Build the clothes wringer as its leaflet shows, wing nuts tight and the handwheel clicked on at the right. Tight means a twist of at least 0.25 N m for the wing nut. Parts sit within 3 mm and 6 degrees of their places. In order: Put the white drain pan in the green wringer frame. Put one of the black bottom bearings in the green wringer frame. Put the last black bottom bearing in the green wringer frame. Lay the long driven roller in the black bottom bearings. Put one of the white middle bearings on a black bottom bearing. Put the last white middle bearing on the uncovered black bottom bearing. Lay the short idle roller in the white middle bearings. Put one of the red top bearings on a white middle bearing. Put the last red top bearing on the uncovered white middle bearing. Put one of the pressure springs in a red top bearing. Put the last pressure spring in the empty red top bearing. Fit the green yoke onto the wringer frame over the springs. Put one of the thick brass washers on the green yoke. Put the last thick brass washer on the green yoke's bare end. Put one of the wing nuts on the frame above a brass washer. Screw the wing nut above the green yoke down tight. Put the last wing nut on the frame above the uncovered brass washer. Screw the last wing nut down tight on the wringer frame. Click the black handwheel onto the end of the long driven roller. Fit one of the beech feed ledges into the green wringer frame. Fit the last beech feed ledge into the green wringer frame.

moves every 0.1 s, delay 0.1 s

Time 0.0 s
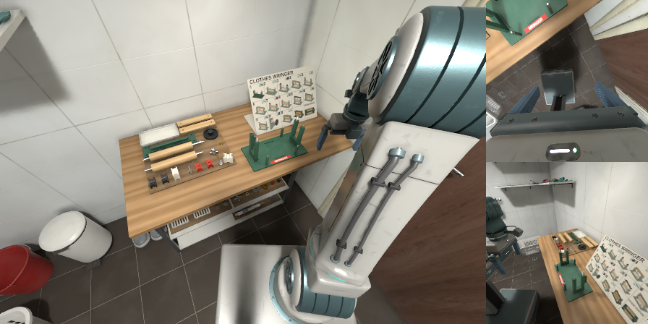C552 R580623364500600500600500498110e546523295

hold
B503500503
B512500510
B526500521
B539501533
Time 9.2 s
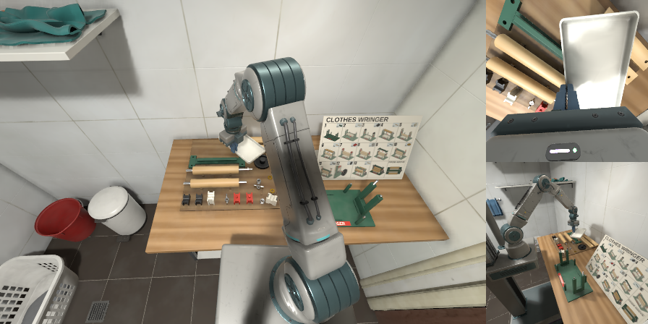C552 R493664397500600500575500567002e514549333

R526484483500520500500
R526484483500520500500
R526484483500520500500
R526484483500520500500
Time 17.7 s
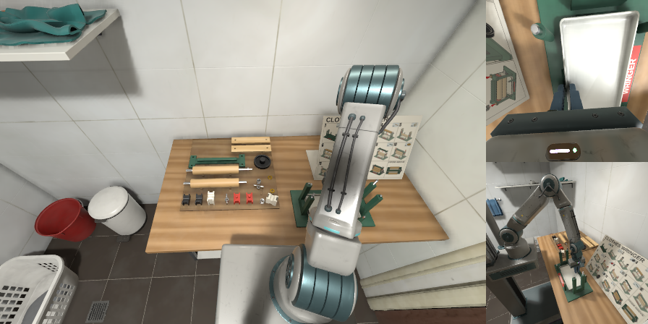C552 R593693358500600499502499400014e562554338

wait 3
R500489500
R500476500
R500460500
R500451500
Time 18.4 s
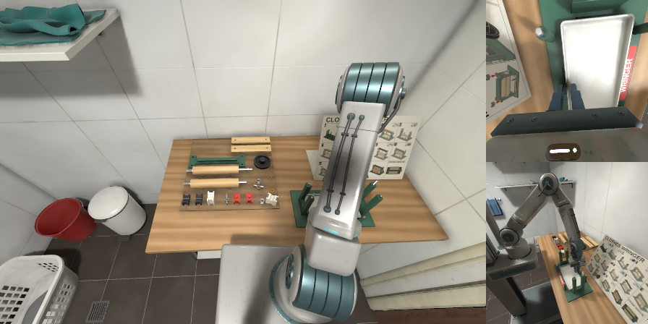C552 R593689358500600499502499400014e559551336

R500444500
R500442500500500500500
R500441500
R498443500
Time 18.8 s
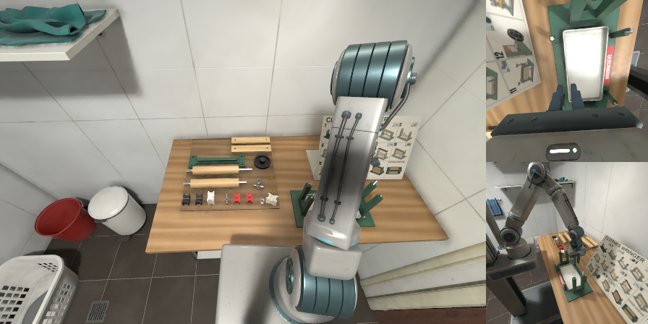C552 R593668358500600500502500400014e550539326

R485454500
R469468499499500501500
R453483498
R445493498500500502540
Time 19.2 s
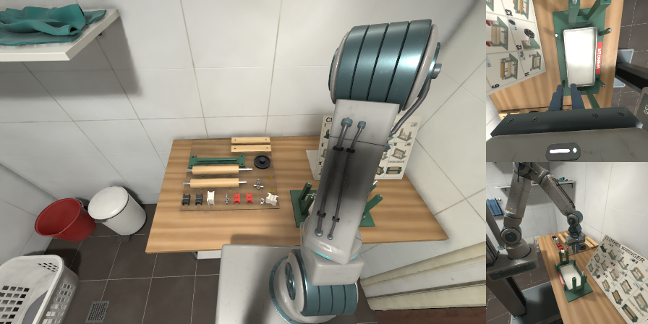C552 R587649358499600500502500400014e542530312

R441498498500500502500
R440499498500500503500
R440499498
R440498498500499502500
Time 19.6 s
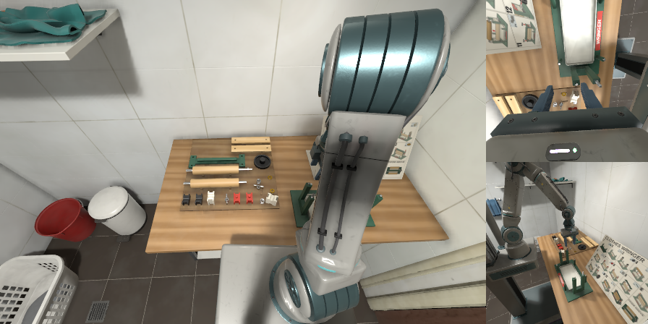C552 R565647357497600500502500400054e535526303

R440498498500499502500
R440499497500500503500
R441500497
R441502498500500502500e482500494
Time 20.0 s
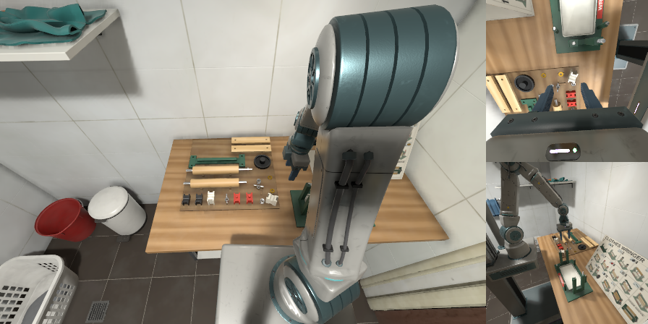C552 R541646356495600500502500400054e530524297

R441506498500500502500
R441510498500500503500
R442513498500500503500
R443516498
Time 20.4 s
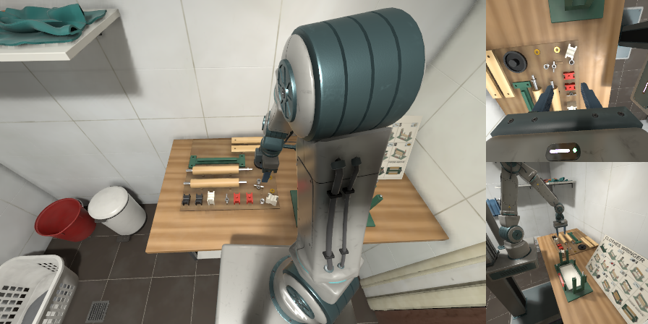C552 R517648355492600500502500400054e522524296

R444520498500499502500
R445523498500499503500
R446524498500500503500
R446523498
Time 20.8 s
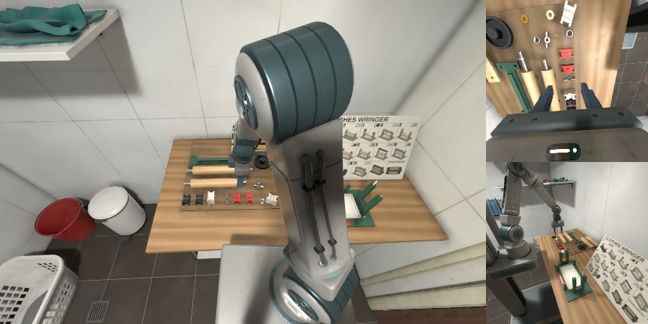C552 R495656354490599499503500400054e512529301

R446523498500500502500
R446523498500500503500
R446524498
R446524498501500502500
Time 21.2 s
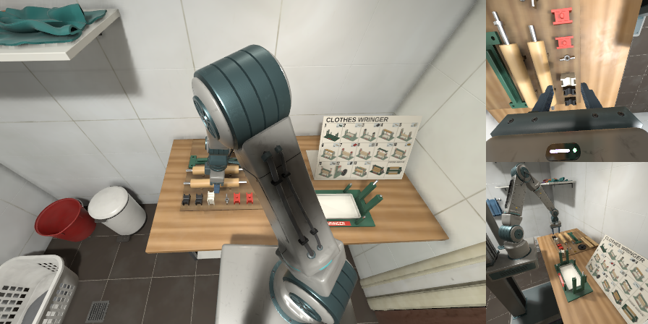C552 R473666353487599499503499400054e499536305

R448522498501499502500
R452520498500499503500
R461518499
R470516499
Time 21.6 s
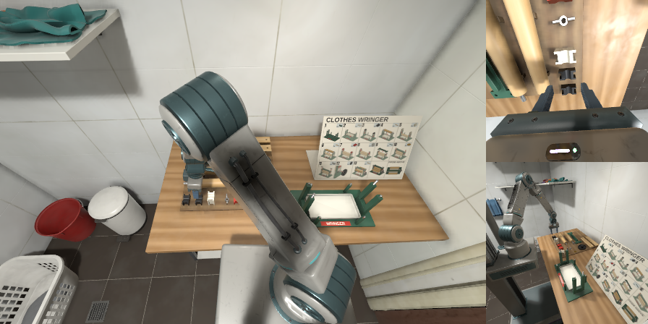C552 R453675353485599499503500400054e487545308

R483514500
R493511500
R500507501
hold
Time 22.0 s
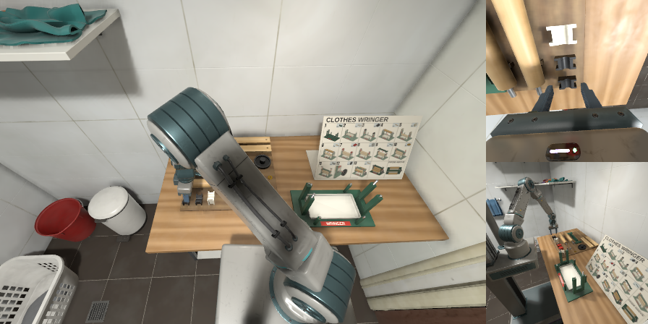C552 R444681352484599499503500400054e481551309

hold
hold
hold
R501509499
R501519498500500501500
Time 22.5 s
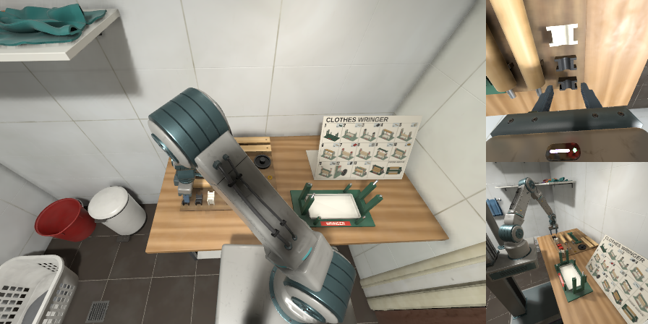C552 R444682352484599499503500400054e481551310

R501526499
R501525500
R501520500
R500514500
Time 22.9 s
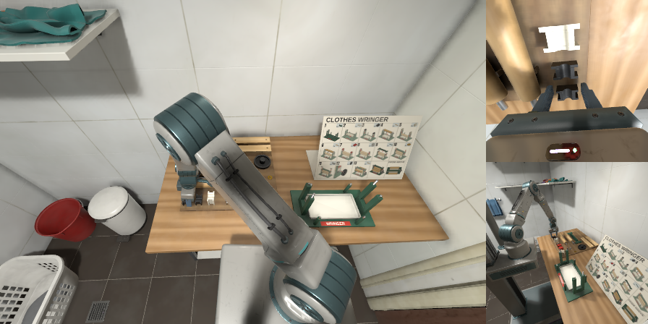C552 R445691352483599499503500400054e479556315

R500507500
hold
R500500500
R500500500500500500460
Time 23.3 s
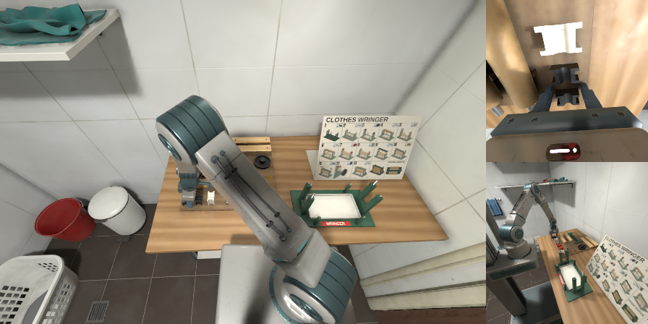C552 R444694352483599499503500400054e479559317

R500500500500500500460
R501500500500500500460
R501500500500500500490
R500500500500500500490
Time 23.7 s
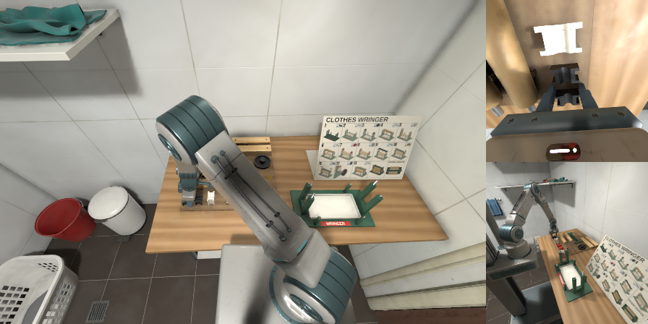C552 R445694352483599499503500400045e479559317

R500500500500500500490
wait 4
R500489500
R503477500
R517468499
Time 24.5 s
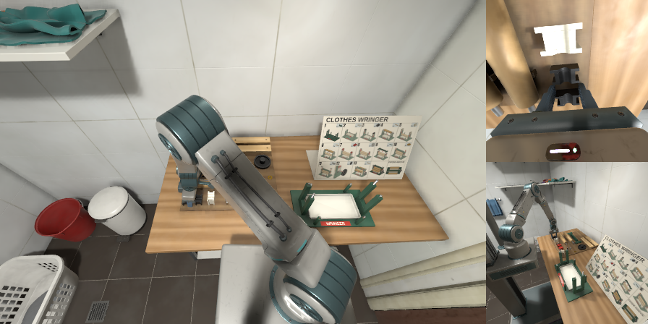C552 R445693352483599499503500400045e479558316

R534468497
R546468497
R550468497
R551469497
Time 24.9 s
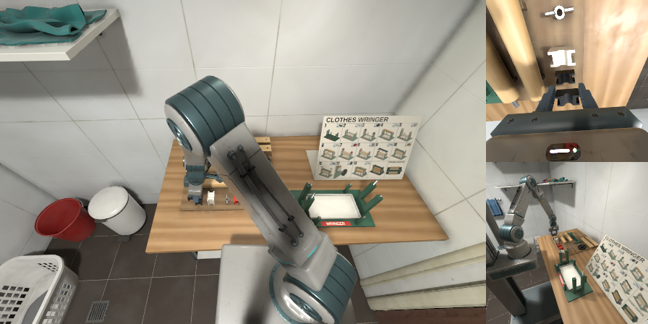C552 R455680351483598500503500400045e489547312

R552469497
R552469497
R552469497
R552470497500501499500
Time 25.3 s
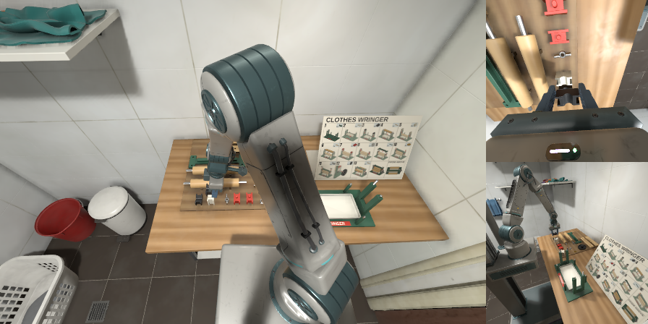C552 R476668350483598500503500400045e504535307

R552470497
R553472496
R555475497
R557480497
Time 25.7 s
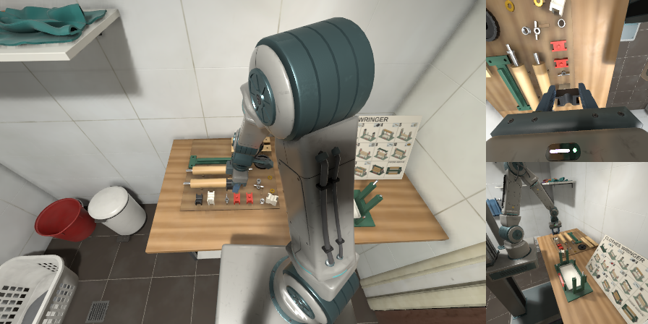C552 R496656349483599500503500400045e518526299

R558484497
R559489497
R560493497
R560495497
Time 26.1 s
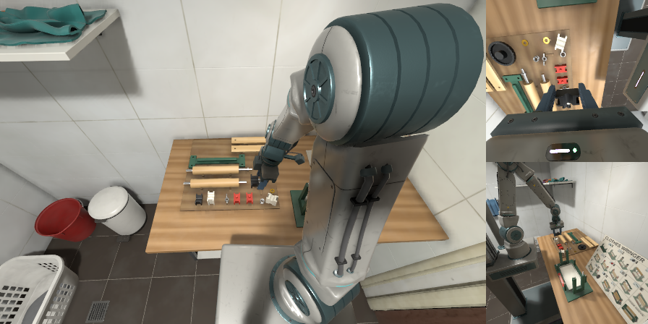C552 R519649347483599500503500400045e530522292

R560497497
R560497496
R560498497499501499500
R557497497
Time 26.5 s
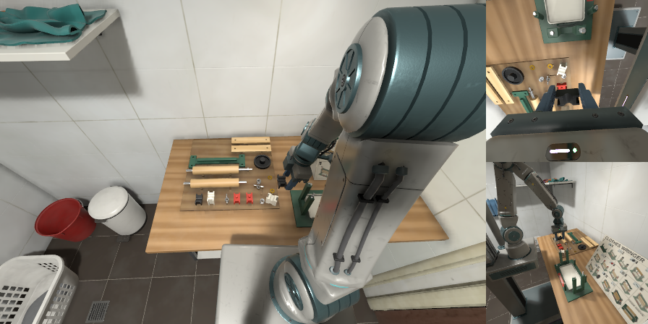C552 R543647346483598500502500400045e536522292

R553499497
R544501498e506505515
R533505498
R518508499
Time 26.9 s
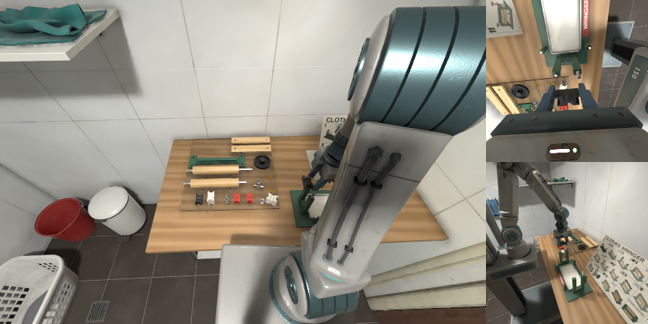C552 R564647344483599499502499400045e540523297

R508510499
R501507500
R500503500
hold
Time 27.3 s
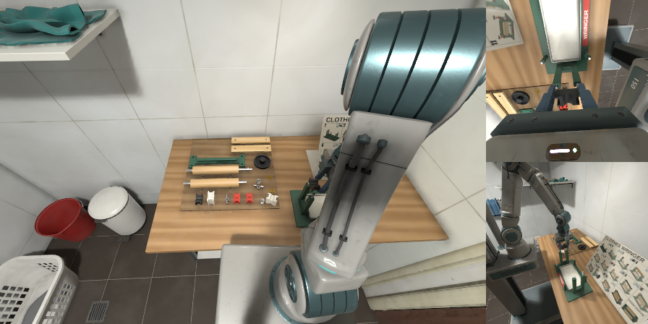C552 R569650344483599499502499400045e541525302

hold
hold
R499510500501500501500
R499519500
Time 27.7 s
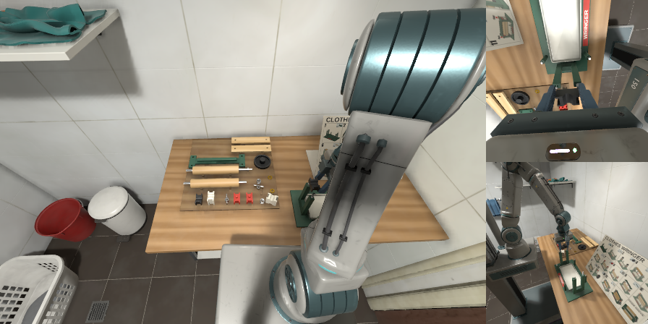C552 R569650344483599499502499400045e541525301

R499522500
R500518501
R500514500
R500513500
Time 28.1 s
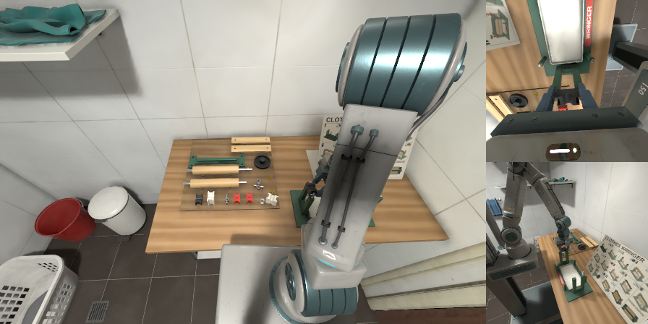C552 R568657344482598500502500400045e543528308

R500518500
R500525500
R500530500
R500531500
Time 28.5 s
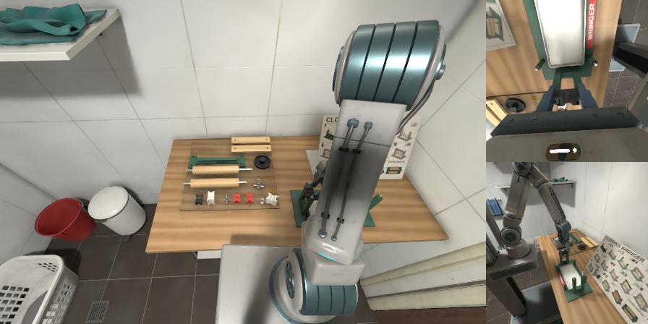C552 R569665344482598500502500400045e545531315

R500531499
R500530500
R500527500
R500523500
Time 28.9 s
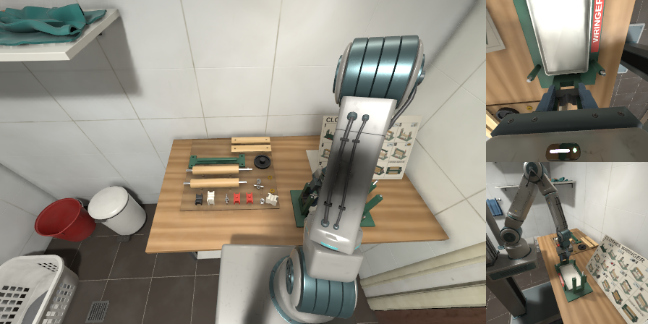C552 R568677344482598500502500400045e551538325

R500516500
R500511500
hold
hold
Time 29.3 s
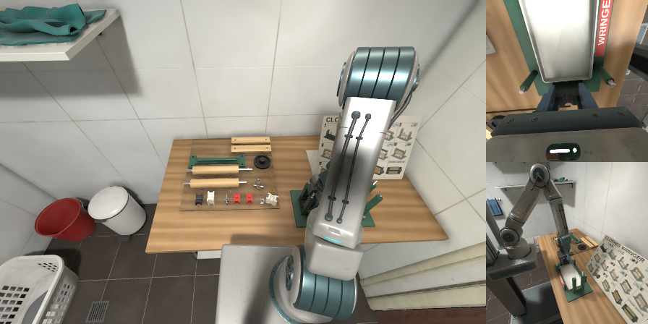C552 R568685344482598500502500400045e555543329

R500501500500500500510
hold
hold
hold
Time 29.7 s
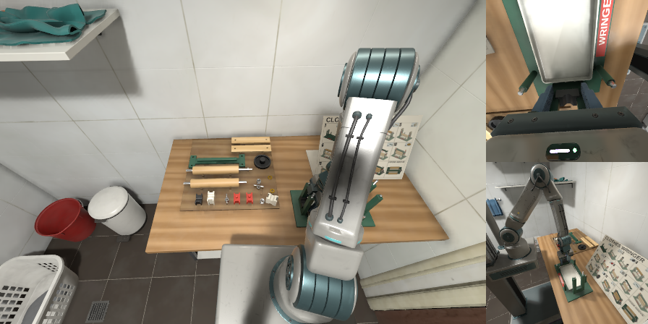C552 R568685344482598500502500400055e556543330

R501489500
R503475500
R505459500
R506449499
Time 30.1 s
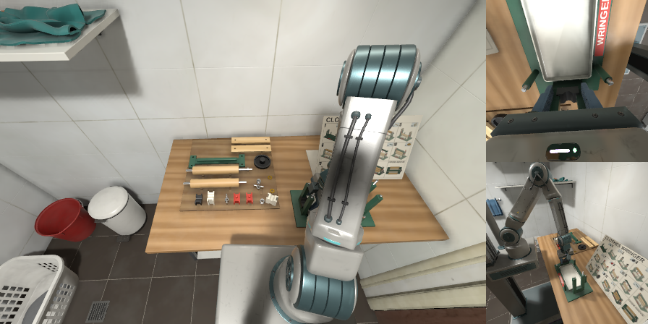C552 R569681344482598500502500400055e553540327

R507442500
R505441500
R497446501
R485454501
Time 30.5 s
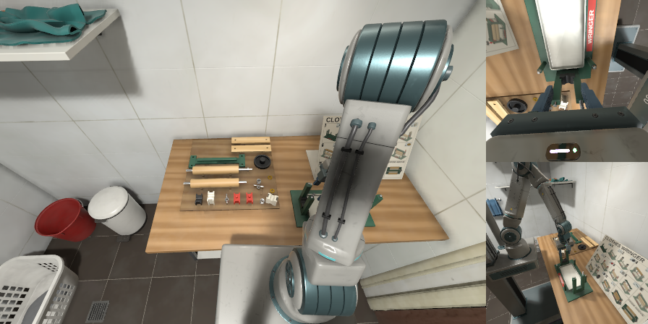C552 R571659344482598500502501400055e545529310

R465473502
R449491504
R440503505
R439505505
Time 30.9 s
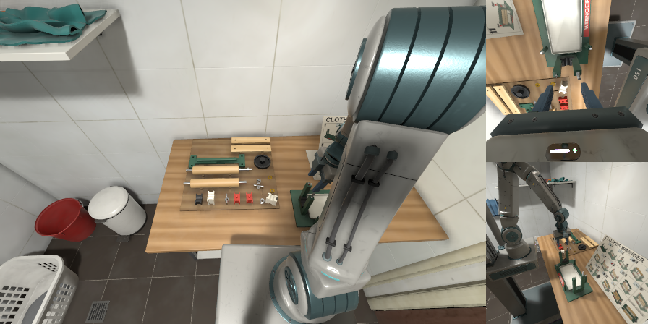C552 R560647345483598500502500400055e539523296

R439507504
R440509504
R440513505
R441515505
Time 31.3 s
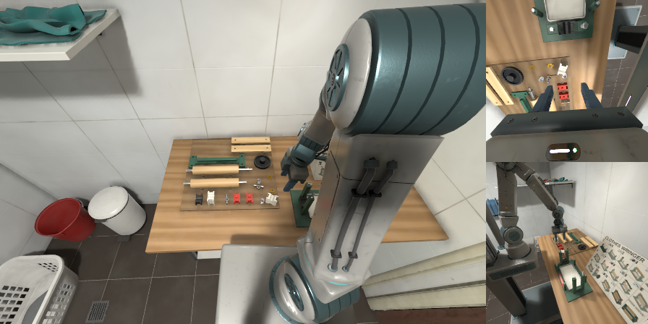C552 R535650347483599500502500400055e533522294

R442517504e472508515
R442518504
R442519504500499500500
R442520505
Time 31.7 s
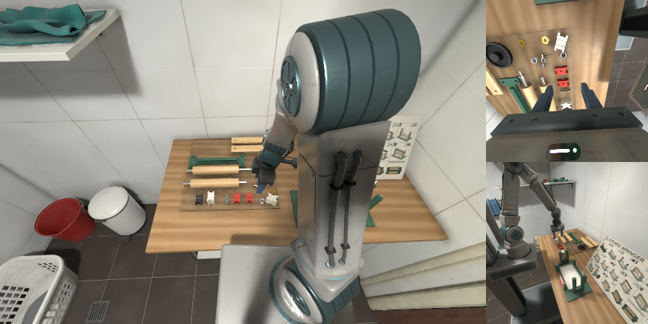C552 R512657349483599500502500400055e523525299

R443520505
R442520504
R442519504
R443519504
